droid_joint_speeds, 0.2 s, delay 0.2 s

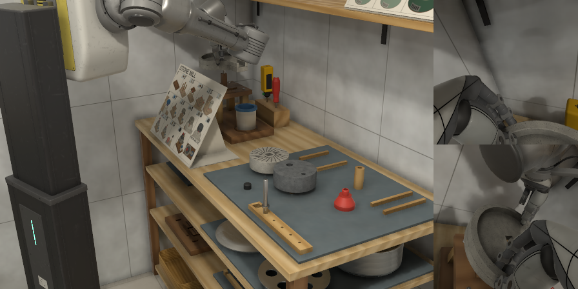R joints 62 23 -61 92 36 -73 48, 710 55 1085, 3 -2 -100, 89 46 1, 6, tips 17 38 134, 28 60 136, 8 61 135, -11 46 60. L joints 83 37 -100 68 56 -38 98, 880 130 1084, 11 -30 -95, -95 -30 -2, 6, tips 16 -38 134, 26 -61 135, 6 -60 135, -11 -47 60. Torso joints 889. Base. Camera -758 -1212 1520, 70 61 -37, 65 -76 -3

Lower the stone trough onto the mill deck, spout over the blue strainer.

[-0.04, 0.01, 0.02, 0.00, 0.01, 0.05, 0.00, 1.00, 0.000, 0.000, 0.000, 0.000, 0.000, 0.000, 0.000, 0.000, 0.000, 0.000, 0.000, 0.000, 0.00, -0.03, -0.02, -0.03, 0.03, -0.04, -0.04, 1.00, 0.000, 0.000, 0.005, 0.000, 0.000, 0.000, 0.000, 0.000, 0.000, 0.000, 0.000, 0.000, 0.000, 0.000, 0.000, 0.00]
